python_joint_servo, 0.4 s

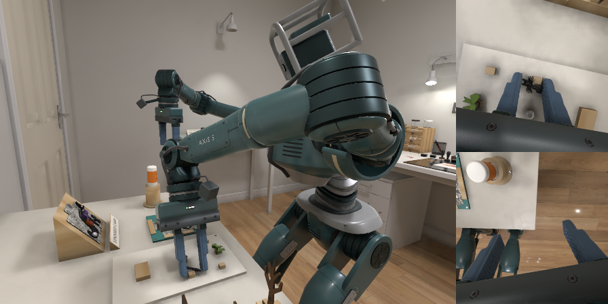R joints 108 50 -86 105 -73 104 -142, 424 -218 177, 0 0 -100, 33 -94 0, 80. L joints 109 33 -120 104 94 -89 161, 441 214 21, -3 37 -93, 100 7 0, 28. Torso joints 265. Base. Camera 526 594 315, -35 -91 -20, -93 36 2
right.servo_j([1.891, 0.869, -1.509, 1.836, -1.282, 1.811, -2.472])
right.gripper.move(0.080)
left.servo_j([1.910, 0.569, -2.089, 1.814, 1.648, -1.550, 2.803])
left.gripper.move(0.028)
torso.move(0.265)
base.move(0.000, 0.000, 0.000)

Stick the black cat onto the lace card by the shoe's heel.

left.servo_j([1.919, 0.571, -2.084, 1.815, 1.656, -1.558, 2.799])
left.gripper.move(0.023)
